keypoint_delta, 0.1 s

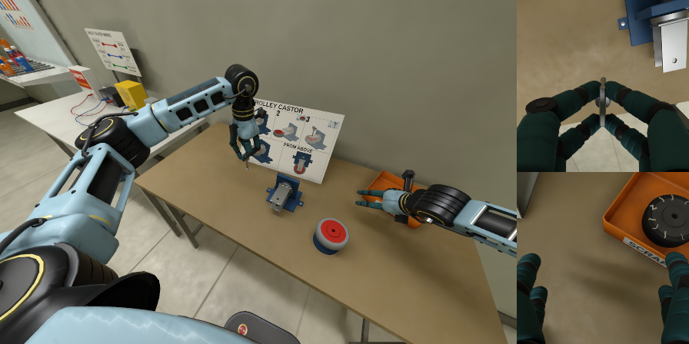R 408 477 330, 15 79 59, 97 1 -26, 112, tips 18 -66 131, 19 66 132, -19 66 131, -19 -66 131. L -41 364 443, 0 100 0, 73 0 -68, 0, tips 18 7 131, 19 -8 131, -19 -7 130, -19 7 130. Base. Camera 1434, 0 71 70, 100 0 0

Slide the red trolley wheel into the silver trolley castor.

R456492464467499479475499532t500500500i500500500m500500500r500499500 L500500500500500500500500500t500473484i500543461m500542459r500459462 B500500500
